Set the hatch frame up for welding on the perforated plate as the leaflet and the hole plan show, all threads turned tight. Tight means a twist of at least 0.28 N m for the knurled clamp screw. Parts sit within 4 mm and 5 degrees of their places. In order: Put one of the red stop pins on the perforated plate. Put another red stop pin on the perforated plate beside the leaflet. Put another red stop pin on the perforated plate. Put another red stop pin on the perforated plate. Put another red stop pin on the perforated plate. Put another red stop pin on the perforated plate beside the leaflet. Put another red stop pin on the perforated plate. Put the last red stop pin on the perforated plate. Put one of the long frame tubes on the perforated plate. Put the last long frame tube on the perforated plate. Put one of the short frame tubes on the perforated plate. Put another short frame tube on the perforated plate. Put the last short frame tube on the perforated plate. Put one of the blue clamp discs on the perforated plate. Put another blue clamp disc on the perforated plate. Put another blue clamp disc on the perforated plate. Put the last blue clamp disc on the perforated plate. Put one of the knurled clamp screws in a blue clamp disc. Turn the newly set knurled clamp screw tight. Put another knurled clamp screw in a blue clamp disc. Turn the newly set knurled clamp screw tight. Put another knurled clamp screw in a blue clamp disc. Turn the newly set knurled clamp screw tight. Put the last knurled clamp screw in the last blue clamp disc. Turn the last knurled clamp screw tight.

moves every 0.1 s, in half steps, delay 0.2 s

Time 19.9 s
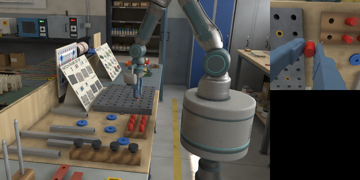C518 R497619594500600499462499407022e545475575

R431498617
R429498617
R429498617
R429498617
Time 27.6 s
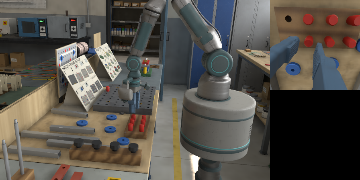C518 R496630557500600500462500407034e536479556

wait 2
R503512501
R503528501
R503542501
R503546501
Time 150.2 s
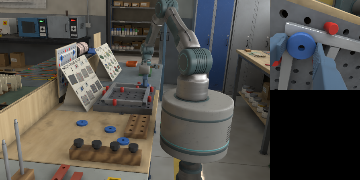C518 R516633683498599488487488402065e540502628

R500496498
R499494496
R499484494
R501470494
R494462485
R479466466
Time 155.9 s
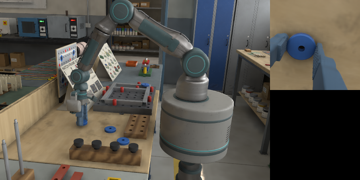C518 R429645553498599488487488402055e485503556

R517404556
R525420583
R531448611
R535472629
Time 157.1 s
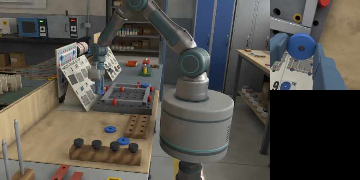C518 R446624617498599487487487402055e505492590

R538498640
R538498640
R538498638
R540498638
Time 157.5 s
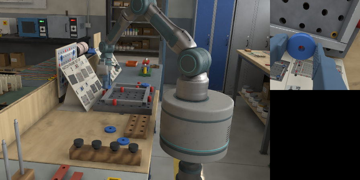C518 R454624645498599487487487402055e509499604

R540498636
R538498634
R534500623
R530504605
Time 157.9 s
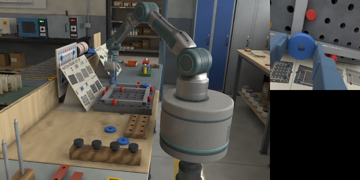C518 R461624670498599487487487402055e513507615

R521510570
R511514537
R503508510
R500500500
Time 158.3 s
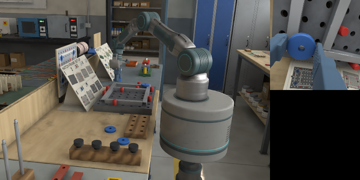C518 R466626689498599487487487402055e516519626

hold
hold
hold
hold
R499494494
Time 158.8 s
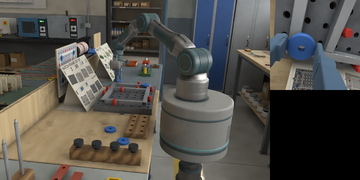C518 R466628690498599488487488402055e516521627

R499494492
hold
hold
hold
R504508497
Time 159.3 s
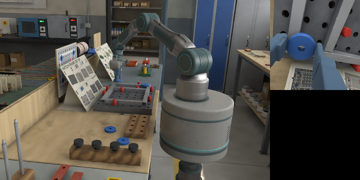C518 R466627689498599488487488402055e516521626

R504520499
R504526499
R502520498
hold
hold
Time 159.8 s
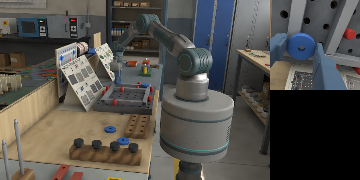C518 R466632689498599488487488402055e515524627

R502498498
hold
hold
R502498498500500500510
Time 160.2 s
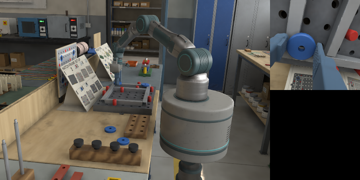C518 R466633689498599488487488402055e515524627

hold
hold
hold
R499496496
R499494494
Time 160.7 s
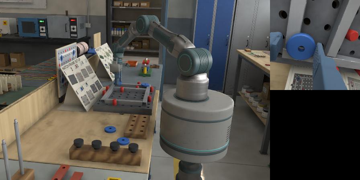C518 R466633689498599488487488402065e515524627

R501486494
R501470494
R502462484
R501466462
R503476427
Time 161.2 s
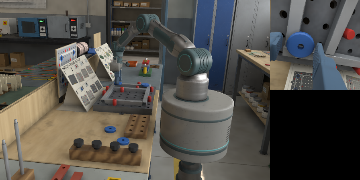C518 R466629689498599488487488402065e515522627

R502482395
R503488372500500500504
R502494363
R502496361
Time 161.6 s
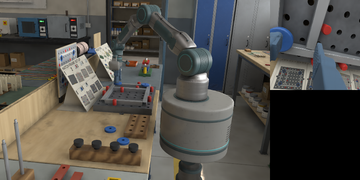C518 R466626673498599489487488402065e516510620

R504496358
R504496358
R504498358
R502498361
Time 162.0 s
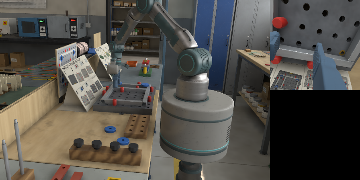C518 R467625642498599489487489401069e515493603

R501498359
R501496359
R503496358
R503498358
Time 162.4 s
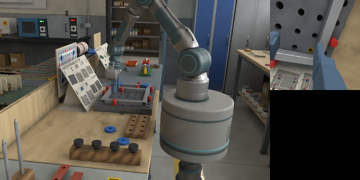C518 R467626614498599489487489401069e514484589

R503498358
R502498361
R502498361
R502498361
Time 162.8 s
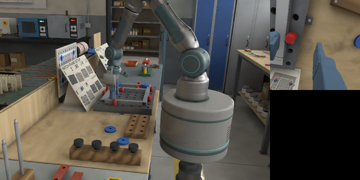C518 R467626586498599489487489401069e512479574

R501498359
R500500361
R500504363
R502520375
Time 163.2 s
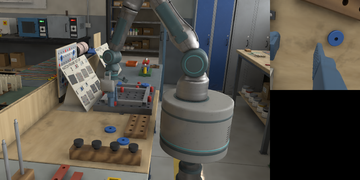C518 R468626559498599489487489401069e511477558

R502540393
R502554425
R499552462
R498538488
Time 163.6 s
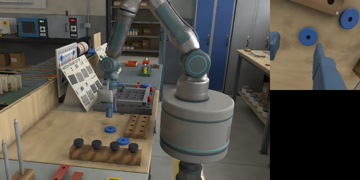C518 R468632538498599489487489401069e507479548

hold
hold
hold
hold
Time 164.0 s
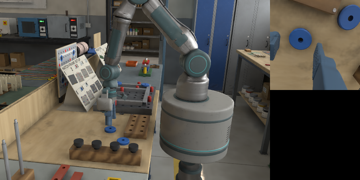C518 R468638535498599488487488402069e501485545

hold
hold
R502500502
R504500503
hold
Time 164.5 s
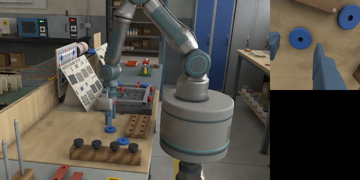C518 R468638535498599488487488402069e501485545

hold
hold
R502522502
R502548502
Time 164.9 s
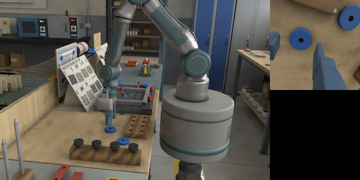C518 R468638536498599488487488402069e501485545

R503558504
R503544506
R503522506
R503508504500500502477
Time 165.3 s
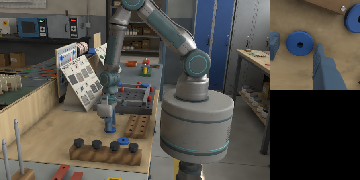C518 R468647536498599488487488402069e495491545

hold
hold
hold
R502494500
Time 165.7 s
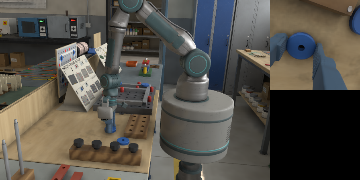C518 R468649537498599488487488402056e492493545

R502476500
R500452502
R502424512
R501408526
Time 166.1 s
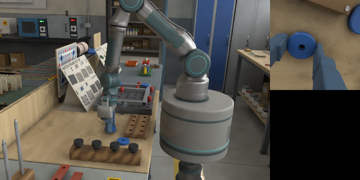C518 R467645536498599488487488402055e495490545

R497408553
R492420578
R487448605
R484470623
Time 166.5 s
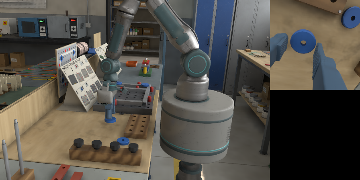C518 R467628546497599488487487402054e509478552

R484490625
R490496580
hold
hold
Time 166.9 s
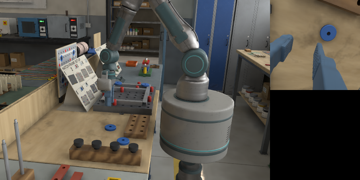C518 R463625568498599487487487402046e511478564

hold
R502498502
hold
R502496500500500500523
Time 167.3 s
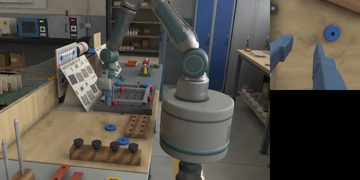C518 R464625567498599488487488402046e511478564

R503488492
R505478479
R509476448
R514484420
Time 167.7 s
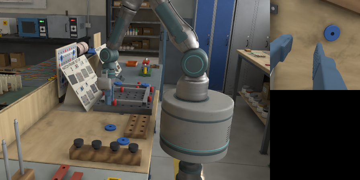C518 R464623566498599488487488402065e512477562

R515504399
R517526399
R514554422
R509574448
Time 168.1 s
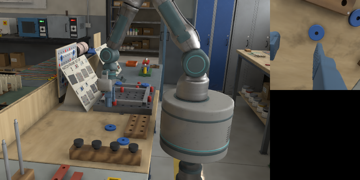C518 R466623548498599489487489402069e512475552

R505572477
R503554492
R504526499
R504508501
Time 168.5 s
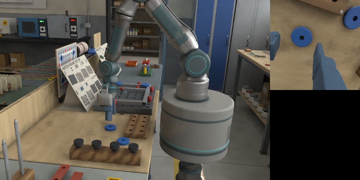C518 R467637541498599488487488402069e502484549

R502498502
hold
hold
R502524500
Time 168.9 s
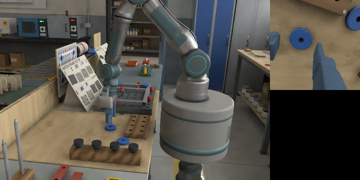C518 R467638541498599488487488402069e501485549

R502548500
R502558504
R503546508
R503524508
